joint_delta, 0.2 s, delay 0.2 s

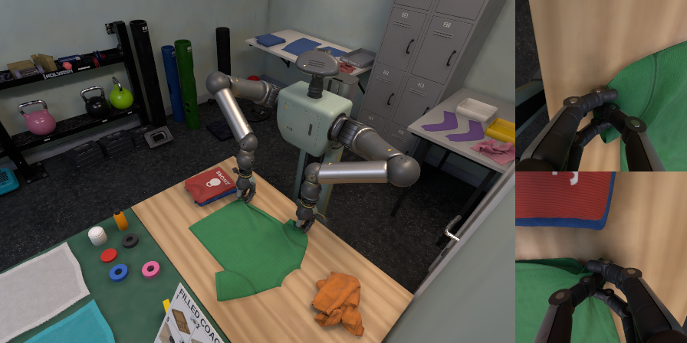R joints 119 10 -127 113 -51 15 13, 445 -36 819, 0 0 -100, -100 7 0, 0, tips 0 -6 144, 23 -10 139, 0 10 147, -23 -10 140. L joints 119 54 -128 133 -68 3 -19, 387 259 821, 0 -1 -100, 100 -6 0, 0, tips 0 -3 142, 23 14 139, 0 -11 149, -23 14 139. Torso joints 625. Base. Camera 1107 645 1824, -55 -51 -66, -70 72 3

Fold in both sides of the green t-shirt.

R500500500500499500500500t500525484i500500500m500478491r500498499 L503502501499497505498500t500480486i500500500m500527488r500500500 B500500500
